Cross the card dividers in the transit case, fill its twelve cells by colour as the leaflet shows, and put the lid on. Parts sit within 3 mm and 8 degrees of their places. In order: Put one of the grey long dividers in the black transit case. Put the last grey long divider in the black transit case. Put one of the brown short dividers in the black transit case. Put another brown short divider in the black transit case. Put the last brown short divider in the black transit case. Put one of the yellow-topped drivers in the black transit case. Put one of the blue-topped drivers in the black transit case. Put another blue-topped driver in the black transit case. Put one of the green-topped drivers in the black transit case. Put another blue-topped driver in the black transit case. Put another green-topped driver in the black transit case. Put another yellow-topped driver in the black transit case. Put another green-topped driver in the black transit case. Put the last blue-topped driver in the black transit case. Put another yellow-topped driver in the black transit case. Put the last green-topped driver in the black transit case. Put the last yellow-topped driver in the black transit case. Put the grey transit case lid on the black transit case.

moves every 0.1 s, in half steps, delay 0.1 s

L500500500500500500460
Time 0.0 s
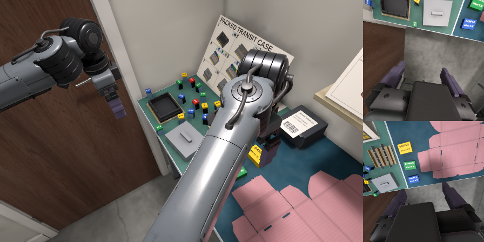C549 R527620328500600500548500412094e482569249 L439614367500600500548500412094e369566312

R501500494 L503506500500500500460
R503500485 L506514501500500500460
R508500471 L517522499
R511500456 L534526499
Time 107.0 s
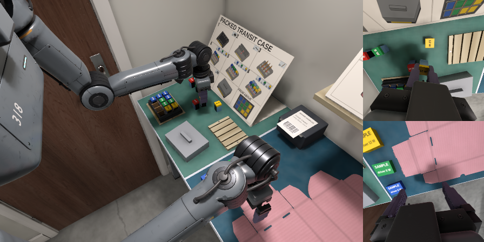C549 R526657309500600500538500408094e450613260 L501667422501600501518501402023e421609380

L405492492499482501500
L390500490499478501500
L386500492500476500500e406508466
L387500490500476500500e408502466
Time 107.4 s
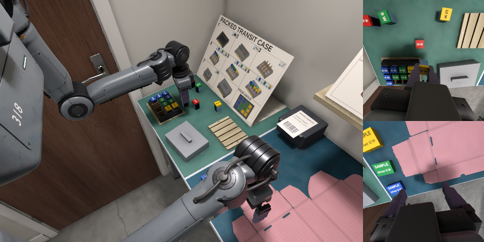C549 R525657309500600500538500408094e450613260 L477665419501600500535500406023e399613373

L395502490499478501500
L411504492499482501500
L443512496501488501500
L473524498
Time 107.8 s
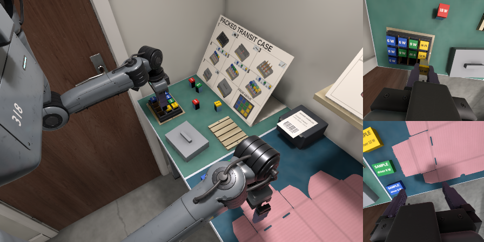C549 R525657309500600500538500408094e450613260 L458665418501600500547500412023e387612366

L492526500500498500500
L497520500
L500510500
hold
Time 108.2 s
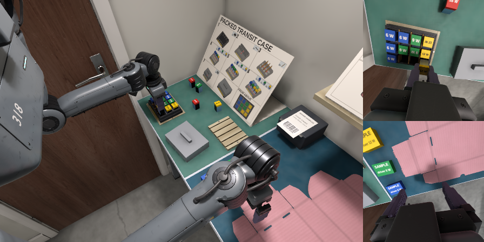C549 R525657309500600500538500408094e450613260 L456670418500600500548500413023e386612362

hold
L501506501
L501514501
L500524500
L500530500
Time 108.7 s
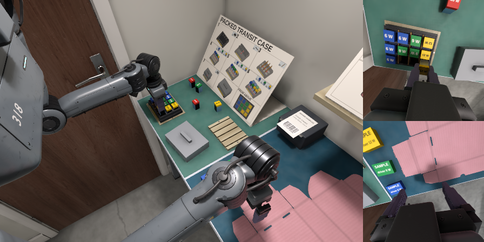C549 R525657309500600500538500408094e450613260 L457672418500600500548500412023e387612361

L500526500
L500520500
L500512500
L500506500500500500511
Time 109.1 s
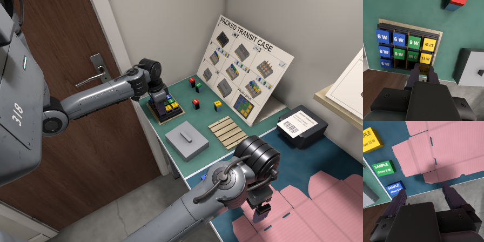C549 R525657309500600500538500408094e450613260 L457677418500600500548500413023e389612360

hold
hold
hold
hold
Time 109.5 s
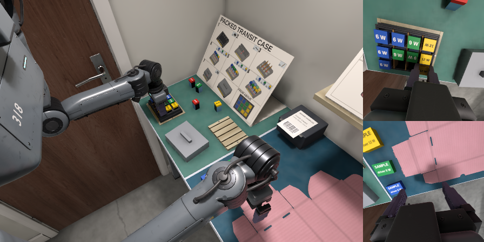C549 R525657309500600500538500408094e450613260 L457678418500600500548500413031e389612360

hold
L500498500
L501486501
L504474504
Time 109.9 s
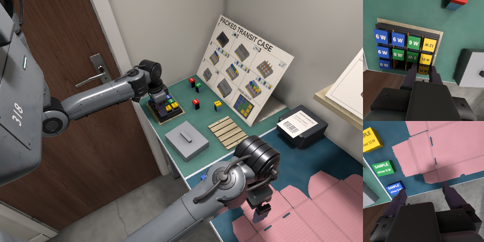C549 R525657309500600500538500408094e450613260 L457678418500600500548500413034e389612360

L520474517500498500500
L536482532500496500500
L557490553500492500500
L573496569500490500500
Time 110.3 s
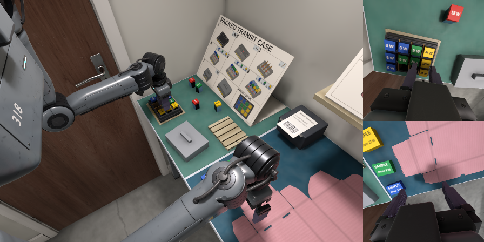C549 R525657309500600500538500408094e450613260 L462673423500600500550500414034e392613365

L583498576500488500500
L584498577500488500500
L583500576500488500500
L581500575501490499500
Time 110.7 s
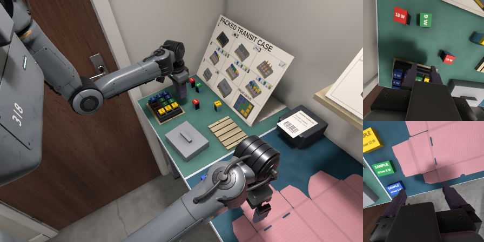C549 R525657309500600500538500408094e450613260 L480673440500600499558500419034e411612379

L577498567501490499500
L567498560500490500500
L545504543500494500500
L524510524501496499500
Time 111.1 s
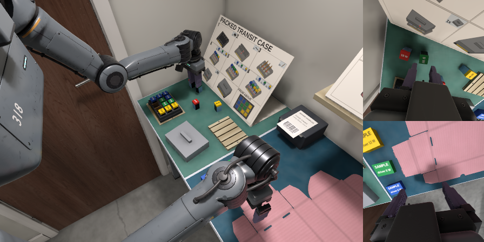C549 R526657309500600500538500408094e450613259 L496673454500600499564500423034e431604392

L507510507
hold
hold
hold
L500508500500498500500
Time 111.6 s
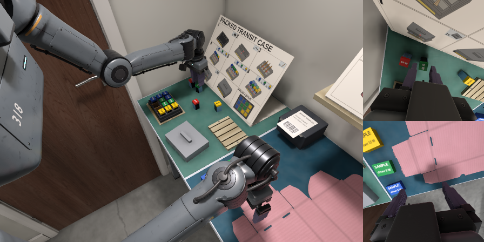C549 R525657309500600500538500408094e450613260 L498674456500600500565500424034e435601395

L500516500500494500500
L500518500
L500514500501498501483
hold
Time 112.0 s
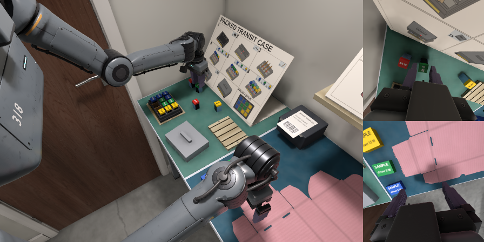C549 R525657309500600500538500408094e450613260 L498677456500600500567500426034e436600395

hold
hold
hold
hold
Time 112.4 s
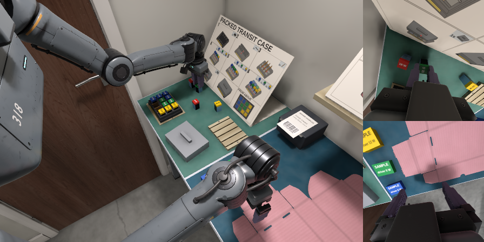C549 R525657309500600500538500408094e450613260 L498678456500600500567500426023e436600395

L500498500
L500484500
L499464501
L494442500500496500500
L486432494500488500500
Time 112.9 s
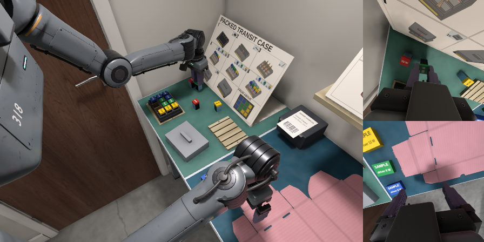C549 R525657309500600500538500408094e450613260 L497670456500600501568501427023e433602395

L462452478500470500500
L437478467499450501500
L417496458497438500500
L410500456500430500500
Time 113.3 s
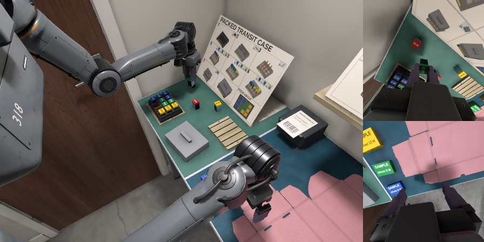C549 R525657309500600500538500408094e450613260 L488663451500600500585500448023e425606391

L409502455499428501500
L410502456499430501500
L410502456499430501500
L410502454499428501500e412504488
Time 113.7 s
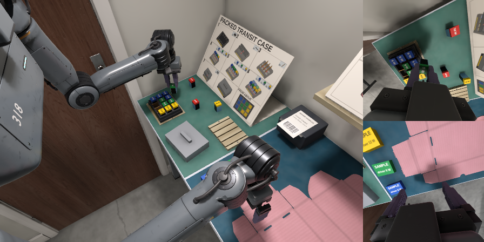C549 R525657309500600500538500408094e450613260 L468663441500600500600500498023e406611385

L416502457500432500500e418498491
L427504465500442500500e429496488
L452512477499462501500e462498481
L476522490499482501500
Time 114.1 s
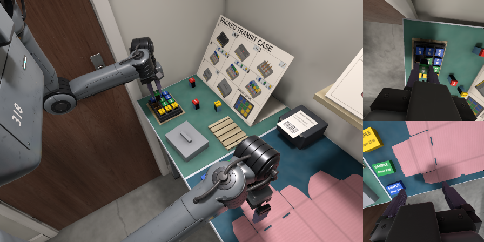C549 R525657309500600500538500408094e450613260 L451664432501600500590499543023e389611381

L493526498
L499522499501498501500
L500512500
L500504500
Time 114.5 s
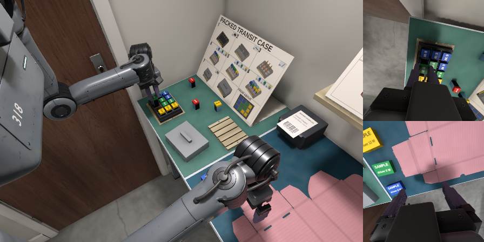C549 R525657309500600500538500408094e450613260 L449669431500600500588500548023e390612376

hold
hold
L500506500
L500512500
L500522500
